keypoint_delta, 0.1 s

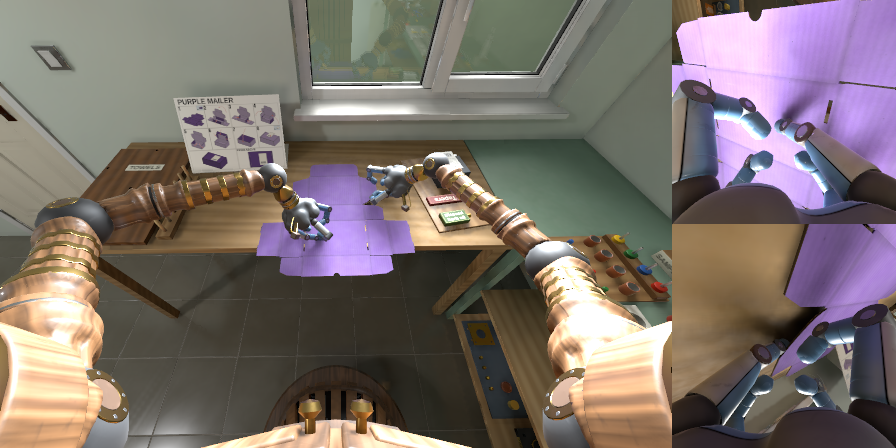R 151 725 735, -62 72 31, -63 -69 36, 16, tips 0 -1 179, 34 0 132, 0 34 132, -34 0 132. L -59 726 501, 43 90 -11, -61 20 -77, 8, tips 0 -6 175, 34 0 132, 0 -34 132, -34 0 132. Base. Head 0 52. Camera 1563, 0 79 61, 100 0 0

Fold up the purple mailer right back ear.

R500500500497498502502504499t500501499i500500500m500500501r500500500 L498513497497502496503500504t500505504i500500501m500500500r500500500 B500500500 E499500
